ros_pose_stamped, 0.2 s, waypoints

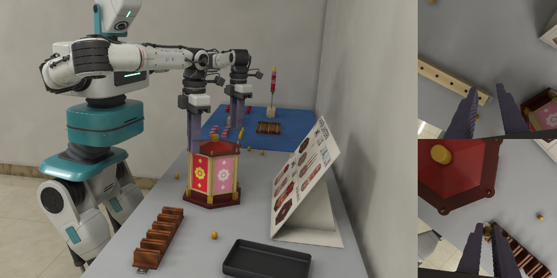R 441 -146 204, 1 0 -100, 70 -71 1, 16. L 452 244 183, 0 0 -100, 75 -67 0, 32. Base. Camera 869 -1168 559, -33 90 -28, 93 36 3
right_pose: {position: {x: 0.4409, y: -0.1461, z: 0.2035}, orientation: {x: 0.926, y: 0.378, z: 0.002, w: 0.003}}
right_gripper: {position: 0.0156}
left_pose: {position: {x: 0.4521, y: 0.2437, z: 0.1830}, orientation: {x: 0.913, y: 0.409, z: -0.001, w: 0.000}}
left_gripper: {position: 0.0315}
base: {forward: 0.0000, left: 0.0000, turn_left: 0.000}

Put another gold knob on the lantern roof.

right_pose: {position: {x: 0.4157, y: -0.1026, z: 0.2122}, orientation: {x: 0.926, y: 0.378, z: 0.000, w: 0.000}}
right_gripper: {position: 0.0000}
left_pose: {position: {x: 0.4506, y: 0.2901, z: 0.1609}, orientation: {x: 0.912, y: 0.409, z: 0.000, w: -0.001}}
base: {forward: -0.0002, left: 0.0000, turn_left: 0.000}
